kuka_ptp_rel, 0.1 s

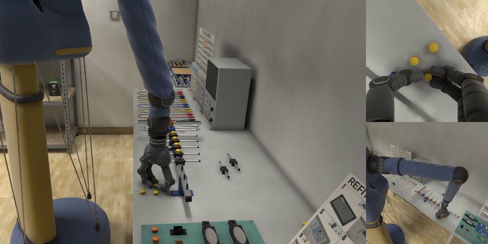R joints 59 109 -131 107 -20 -7 -19, 69 -786 2, 0 0 -100, -14 99 0, 12, tips 0 -18 159, 15 15 160, -15 16 160. Torso joints 904. Base. Camera -588 -1599 676, 64 67 -37, 74 -67 6

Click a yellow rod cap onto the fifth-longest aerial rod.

GRIP(3.8)
SET_thumb({thumb_x 0.0, thumb_y 2.6, thumb_z 0.1})
SET_index({index_x 0.0, index_y -1.7, index_z 0.0})
SET_middle({middle_x 0.0, middle_y -1.6, middle_z 0.0})
